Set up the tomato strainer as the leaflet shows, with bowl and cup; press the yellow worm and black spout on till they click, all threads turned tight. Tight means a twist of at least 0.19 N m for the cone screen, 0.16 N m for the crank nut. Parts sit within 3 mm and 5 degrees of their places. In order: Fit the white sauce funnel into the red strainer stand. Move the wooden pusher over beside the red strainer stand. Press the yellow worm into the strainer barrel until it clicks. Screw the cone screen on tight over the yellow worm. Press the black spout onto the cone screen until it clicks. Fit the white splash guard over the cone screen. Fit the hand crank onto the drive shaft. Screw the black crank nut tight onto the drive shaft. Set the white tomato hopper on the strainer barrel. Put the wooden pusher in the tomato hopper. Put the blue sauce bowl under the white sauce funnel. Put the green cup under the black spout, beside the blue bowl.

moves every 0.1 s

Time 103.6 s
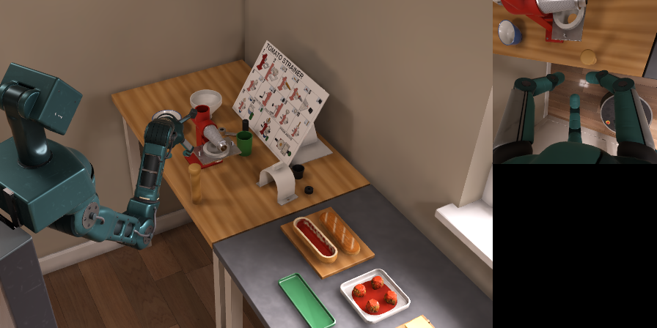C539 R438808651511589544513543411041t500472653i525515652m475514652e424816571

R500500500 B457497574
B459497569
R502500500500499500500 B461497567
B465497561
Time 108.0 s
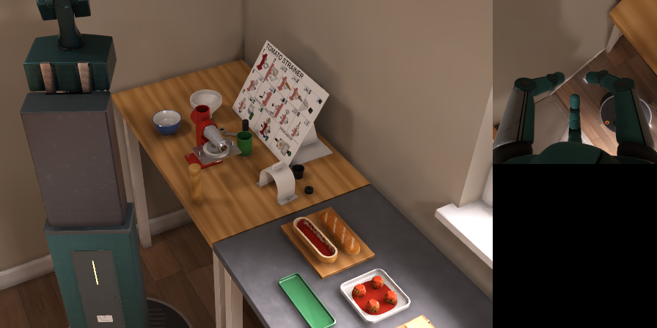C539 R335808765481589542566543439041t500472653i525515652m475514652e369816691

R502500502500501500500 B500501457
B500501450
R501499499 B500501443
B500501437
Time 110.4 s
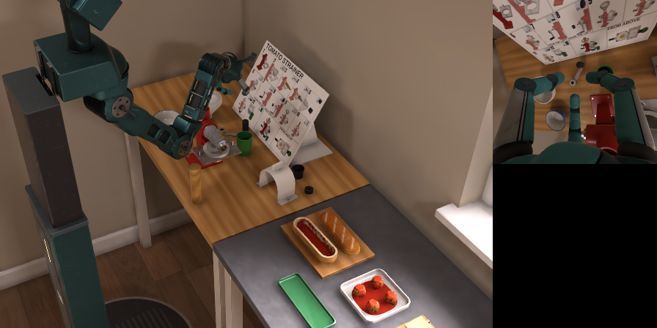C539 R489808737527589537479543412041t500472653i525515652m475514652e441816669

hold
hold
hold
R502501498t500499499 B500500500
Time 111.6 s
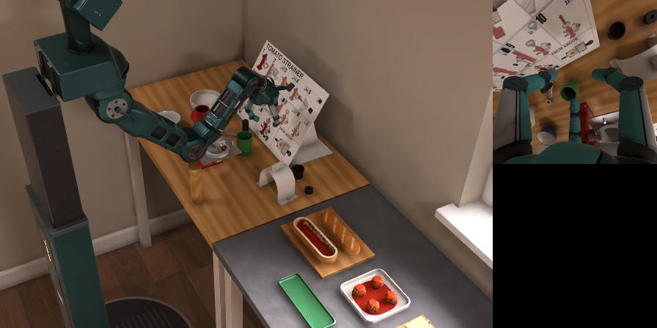C539 R517823712518597516449523417064t500460653i535520652m465520652e453812661

R535526460496511506500
R533529460496511507500
R533531462496512507500
R532534466495511508500
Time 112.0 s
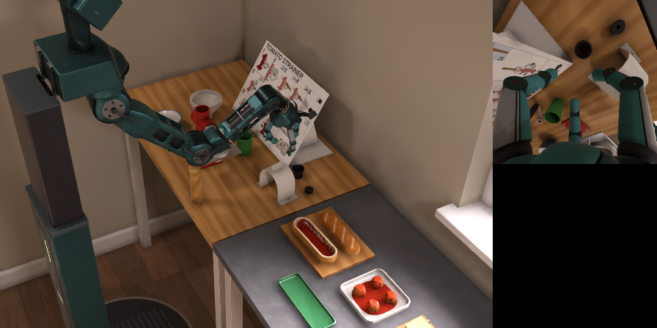C539 R532837695509599508433512426064t500460653i535520652m465520652e460810654

R528536479495509507500
R521536493495506506500
R513529503496503504500
R506519507497501502500
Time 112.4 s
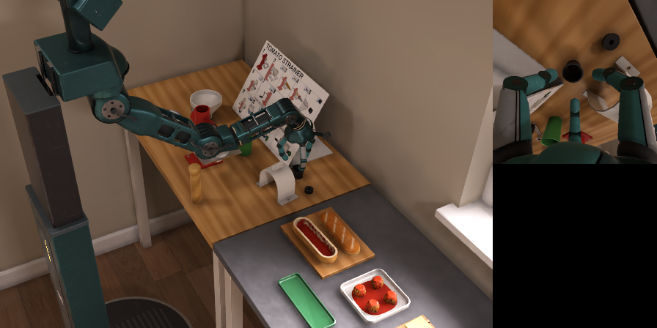C539 R540851692500600500427500432064t500460653i535520652m465520652e467803654

R501508506
R500501502
hold
R500500500
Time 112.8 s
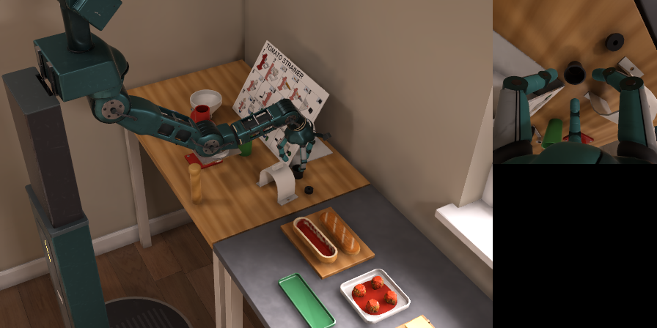C539 R541852693500600500427500431064t500460653i535520652m465520652e467802656

hold
hold
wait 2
R501510500
R503521499
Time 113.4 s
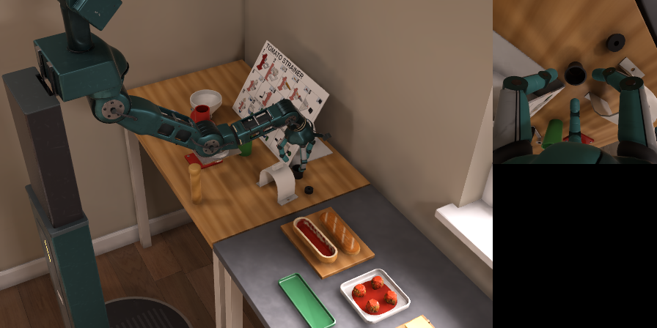C539 R541853693500600500427500431064t500460653i535520652m465520652e467802656

R502523499
R501520500
R500516500
R500512500
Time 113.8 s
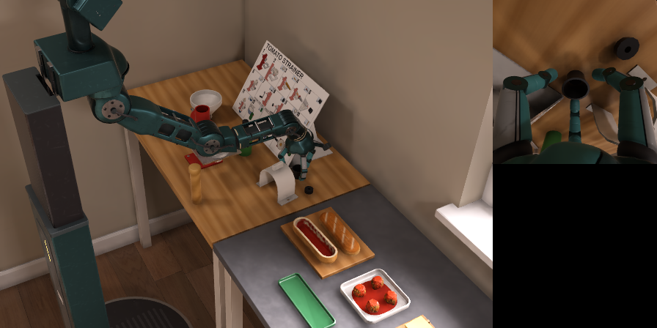C539 R541863693500600500427500431064t500460653i535520652m465520652e468802655

R500507500
hold
hold
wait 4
Rt500506500i495497500m504497500
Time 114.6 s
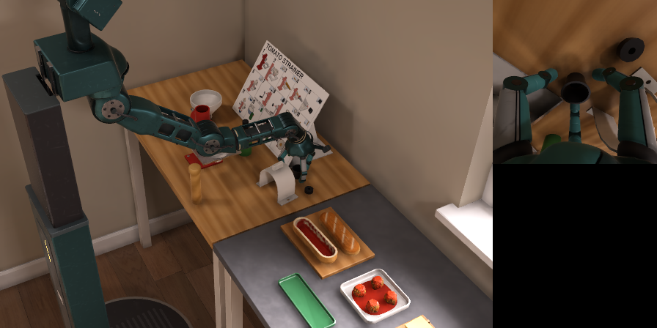C539 R541864693500600500427500431064t500460653i535520652m465520652e468801656

Rt500512500i490494500m509495500
Rt500512500i490494500m510494500
Rt500513500i489494500m510494500
Rt500506500i494497500m510494500
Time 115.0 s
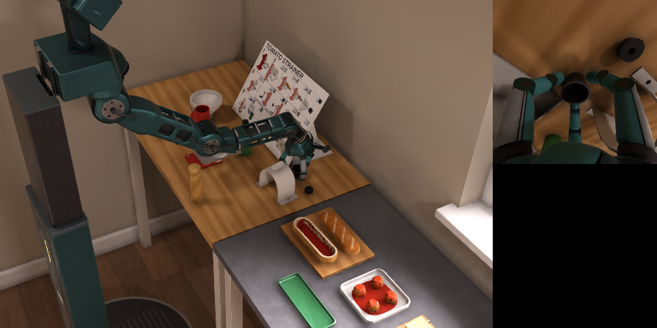C539 R541864693500600500427500431040t500473653i525514653m475515652e468801655

Rt500506500i495497500m504498500
Ri496498500m504498500
Rt500508497i490494496m509495496
Rt500521489i474485484m526485485
Rt500524487i470483480m529483481
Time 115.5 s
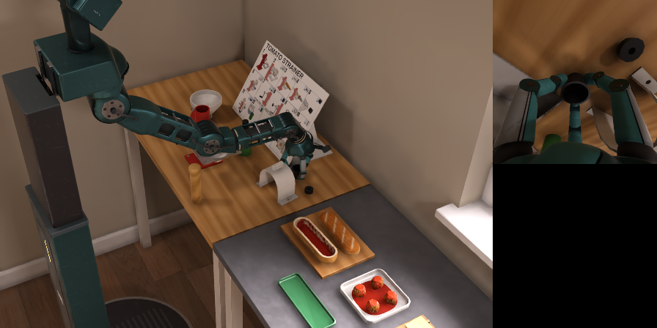C539 R541864693500600500427500431030t500478652i520512652m480512652e468801656

Rt500517492i478487487m521488488
Rt500516493i480488489
R500495500t500515493m520489489
R500485500
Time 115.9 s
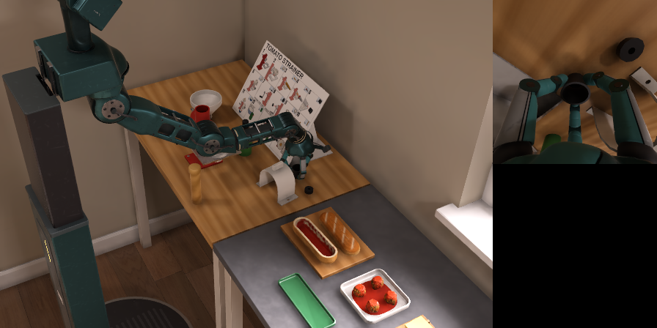C539 R541864693500600500427500431029t500478652i520512652m480512652e468802655

R500478500
R500477500i481489490m519489490
R500483500
R500492500
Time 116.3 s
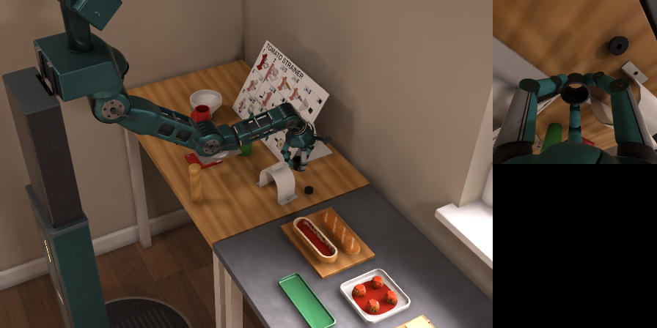C539 R541855693500600500427500431029t500478652i520512652m480512652e468802655

hold
hold
hold
hold
R497489496507499503500
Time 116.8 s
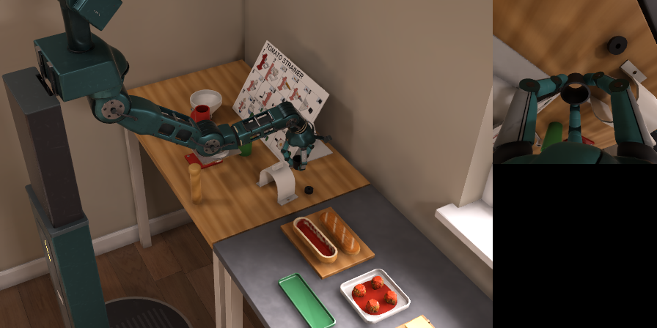C539 R541854693500600500427500431029t500478652i520512652m480512652e468801656

R494478492514496506500
R489467488521493507500i479488489m520489489
R483459488527491508500t500518491i477487487m523487487
R477458488530490508500t500520489i474485484m525486484
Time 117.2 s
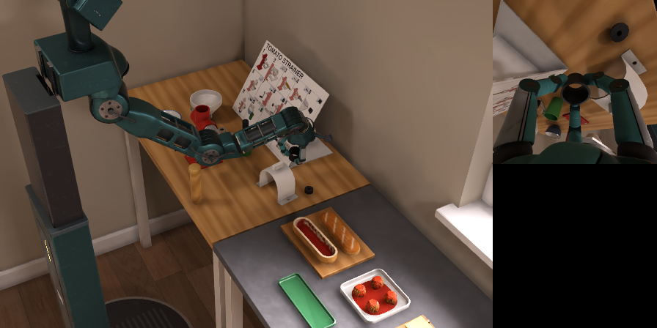C539 R536841690489595528433514427029t500478652i520512652m480512652e469804645

R472461487530489507500t500521489i473485483m526485484
R466469484531489507500m526485483
R462478481531490508500t500523488i471483481m529484482
R457487477531491509500t500524487i470483479m529483480
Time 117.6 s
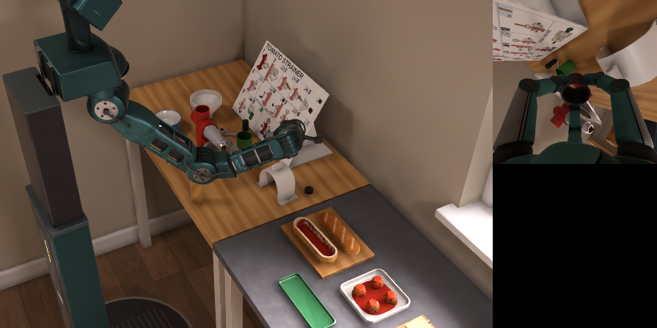C539 R522826684472572564442540429029t500479652i520512652m480511652e464811632

R453495474532492509500
R450502473532493509500
R448505475532494509500i469483480m530483480
R449507480530494508500t500525486i469482479m531483479
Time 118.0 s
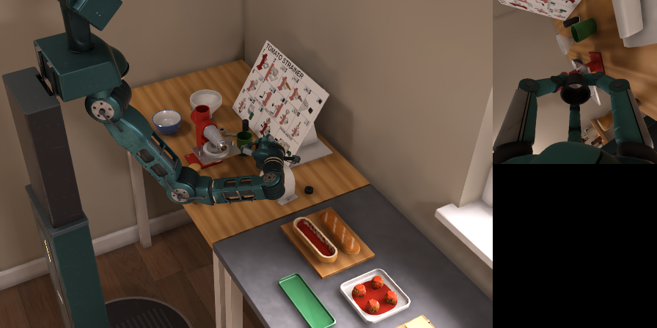C539 R500825672457531585441562448028t500479652i520511652m480511651e449822623

R452508485528495507500
R463507494520497506500
R476505503512498504500
R488502504t500522488i471484481m528484482
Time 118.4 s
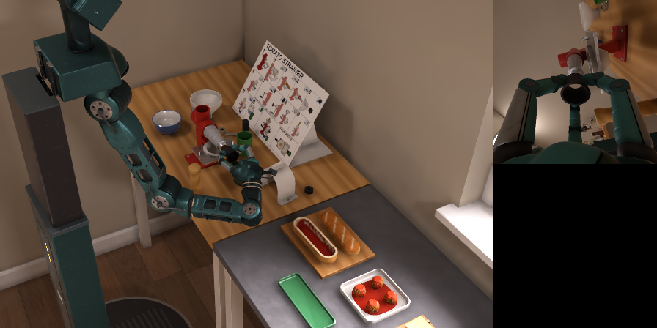C539 R484826669452501588438570465028t500479652i520511652m480511651e436829624

Rt500517492i477487487m522487487
R500500500500499500500i477487487
Rm523487487
Rt500518491i476487486
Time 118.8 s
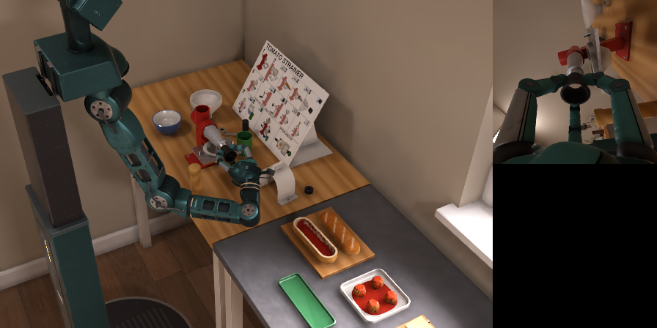C539 R483826669451500587438571466029t500478652i520512652m480512652e436829624

hold
hold
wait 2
R499500504
R497500508500501500500
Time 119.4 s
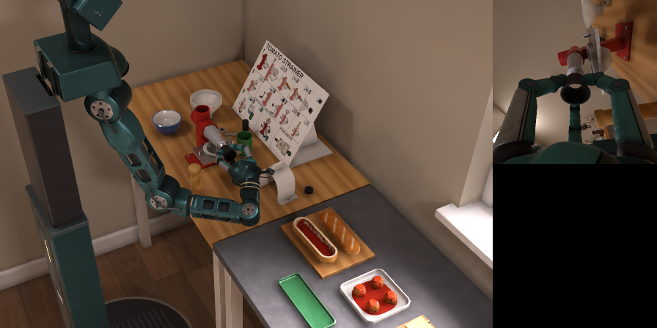C539 R483827670451500587438571465029t500478652i520512652m480512652e436829624

R497500507
R497500505
R498500504
R498500504
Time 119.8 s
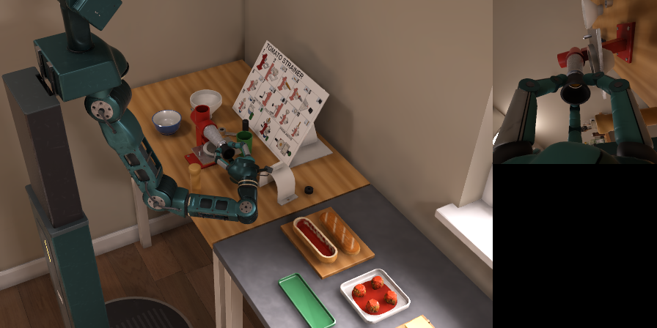C539 R482827673452500588438571466029t500478652i520512652m480512652e434830625

R498500503
R498500503
hold
hold
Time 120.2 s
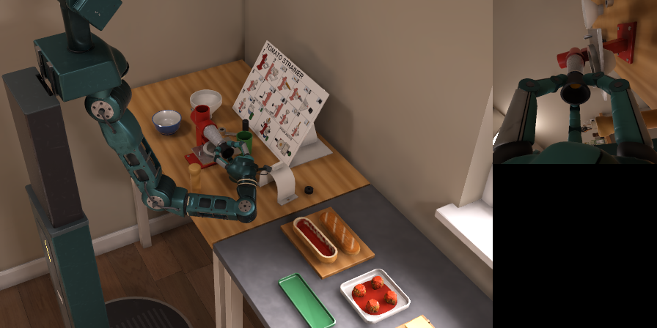C539 R481827674452500588438571466029t500478652i520512652m480512652e433830626

hold
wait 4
R497500505
R495500510
R494500512
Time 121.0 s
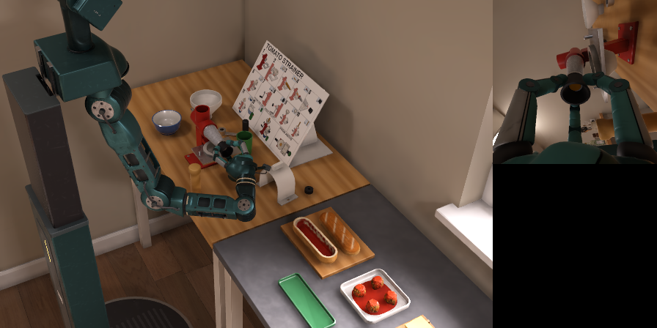C539 R480827675452500588438571466029t500479652i520512652m480512652e432831626

R493500512t500519491i475486485m525486485
R491500516t500523488i470484481m529483481
R490500519t500527485i466480476m533481477
R490500519t500531482i463478472m536479473
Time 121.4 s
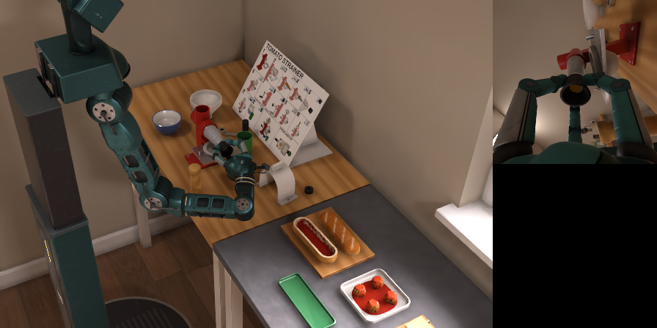C539 R480826676453499588437571467028t500479651i520512651m480511651e430831627

R490501518t500532480i461477469m539478470
Rt500533478i459476466m540477467
Rt500534478
Rt500534478i458476465m541476466
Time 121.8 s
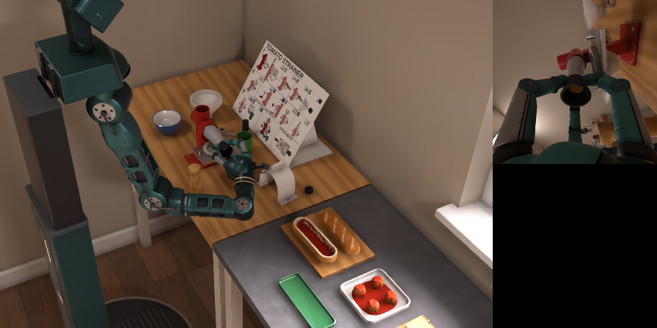C539 R480826676453499588437571467027t500480651i520511650m480511650e430831627

Rt500535477i458476464m542476465
Ri457475463
Rm542476464
R491501517
hold
R491501517
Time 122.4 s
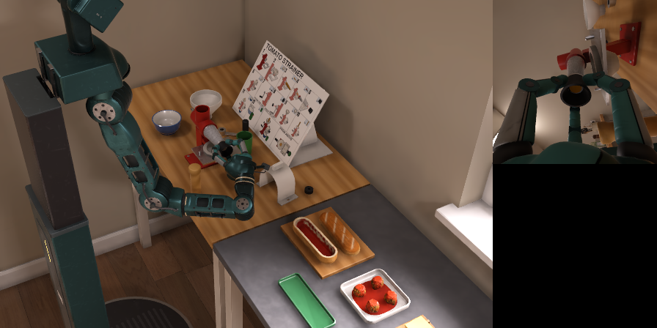C539 R480826676453499588437571467027t500480651i520511650m480511650e430831627

R494501512
R497501506
R499501502
R501500498
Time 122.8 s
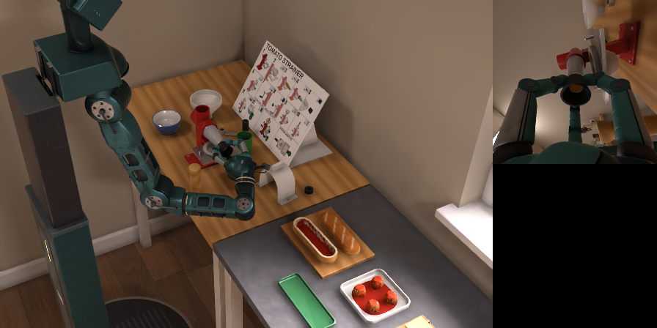C539 R480826676452500588438571466028t500480651i520511651m480511650e431831627

R501500498
R501500498t500534478i459476465m540477466
Rt500530482i463478471m537479472
hold
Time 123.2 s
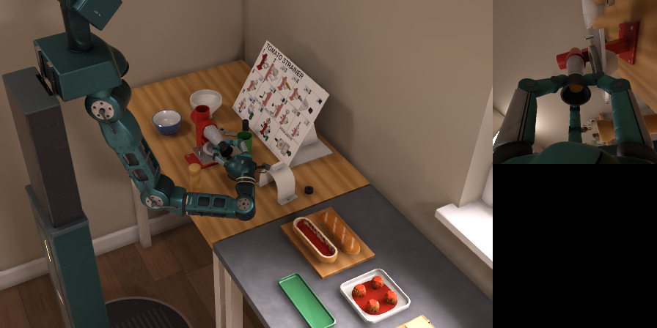C539 R480826676452500588438571466028t500479651i520511651m480511651e432831626

Rt500533478i460477466m540477467
Rt500535477i458476464m541476465
hold
Rt500534478i459476465
R501500498
Rm540477466
Rt500526485i467481477m532481477
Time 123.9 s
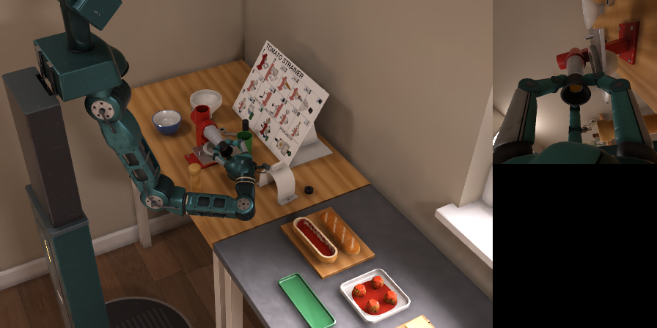C539 R480826676452500588438571466028t500479651i520511651m480511651e432831626

Rt500510496i487493494m512493494
Rt500499500i500500501m500500501
Rt500499500i501500500m499500500
Rt500499500i501501500m499501500
Rt500499499i501501499m499501499
